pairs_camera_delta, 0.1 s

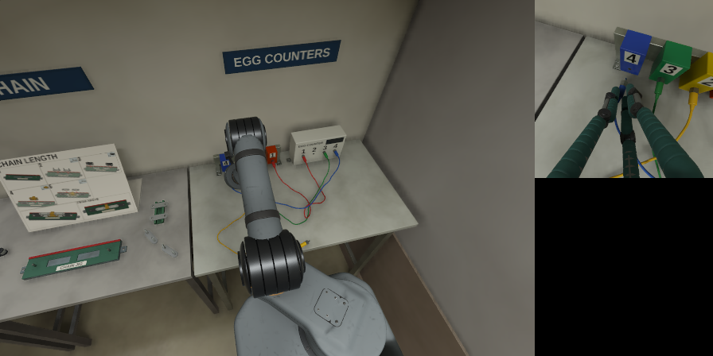R -165 -5 1084, -33 2 94, 35 -93 14, 17. Base. Camera 913, 0 -63 -78

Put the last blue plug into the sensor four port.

position x=+0 y=-11 z=+6 rotation rx=+0.6 ry=-0.7 rz=-0.8 grip=-17
